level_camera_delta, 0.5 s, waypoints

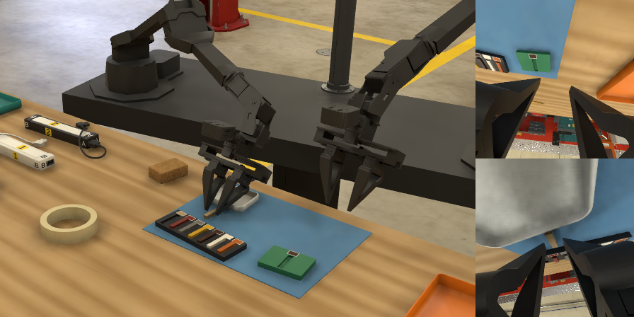R -28 637 1147, -42 76 -50, 76 0 -65, 24. L 180 542 1006, -32 85 -41, 75 -4 -67, 40. Camera 657, 1 43 91, 100 -3 0

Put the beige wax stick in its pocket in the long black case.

R490502492500501500501 L500500500500499499500
